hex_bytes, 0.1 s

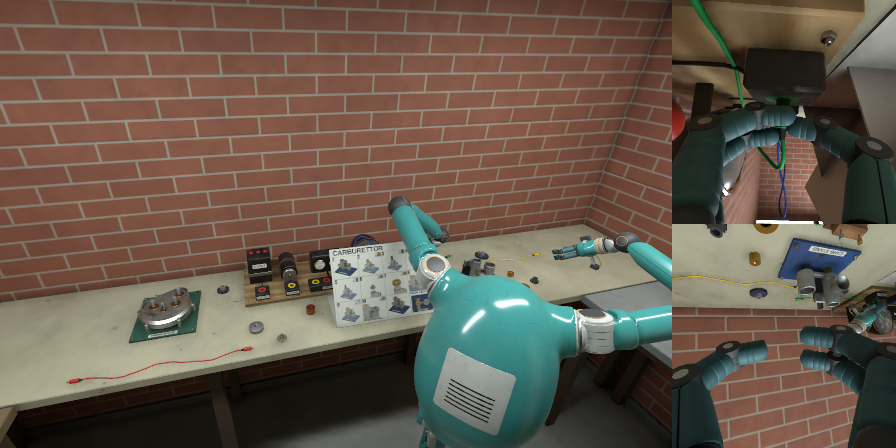R 893 731 1171, -47 59 65, -83 -5 -55, 26, tips 0 -22 129, 12 21 130, -12 21 130. L 302 903 1318, -79 58 -21, 26 0 -97, 0, tips 0 11 128, 12 0 126, -12 -12 129. Base. Camera 971, 0 46 89, 100 -1 0

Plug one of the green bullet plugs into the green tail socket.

800800800800800800CA88008008008008008008008008008007FA800800800800FFF800800800800800800800800800800800800
